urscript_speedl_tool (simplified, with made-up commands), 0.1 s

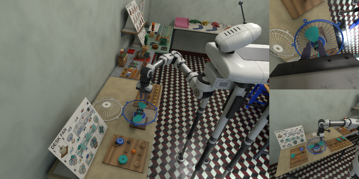R 107 838 1000, -1 100 -1, 90 0 -43, 24. Base. Camera 1044, 3 61 79, 100 -5 0

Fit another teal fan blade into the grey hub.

speedl(in_tool([0.168, -0.045, 0.015, 0.01, 0.02, 0.74]), a=5)
rq_move(200)
set_base([0.000, 0.000, 0.00])
